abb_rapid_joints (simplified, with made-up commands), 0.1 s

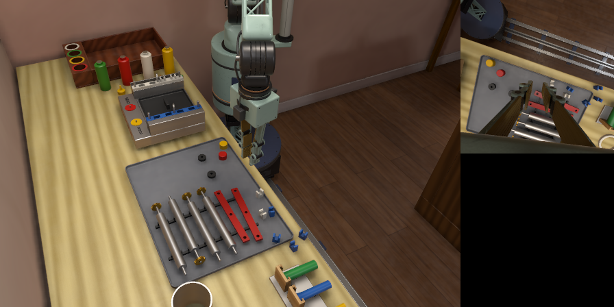R joints 6 37 96 -1 48 -125, 822 -83 145, -2 -1 -100, 87 50 -2, 28. Torso joints 34. Base. Camera 1701 -249 980, -73 8 -68, 11 99 0
MoveAbsJ [5.8,37.3,95.8,-0.6,48.1,-125.4], v10, fine, tool0;
g_MoveTo 28.4;
Set_torso [33.9];
Set_base [0.0,0.0,0.0];

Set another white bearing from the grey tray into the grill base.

MoveAbsJ [4.3,40.8,92.2,0.1,47.0,-125.3], v300, fine, tool0;
Set_base [0.2,0.1,0.0];
